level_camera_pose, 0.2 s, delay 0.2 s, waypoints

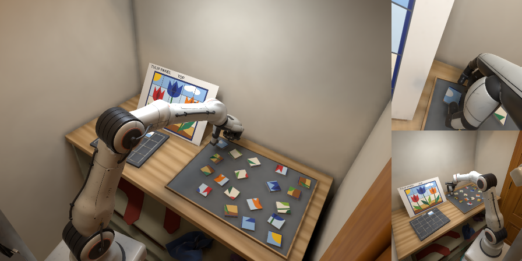R 154 816 952, -8 99 9, 75 0 66, 31, tips 22 30 157, 23 103 159, 9 62 105, -14 57 94, -30 55 85. Base. Camera 858, 2 62 78, 100 -4 0
R538704488492599509575500566031t500500500i500500500m500500500r500500500l500500500 B500500500

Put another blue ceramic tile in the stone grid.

R539705489493599509575499566032r499500500
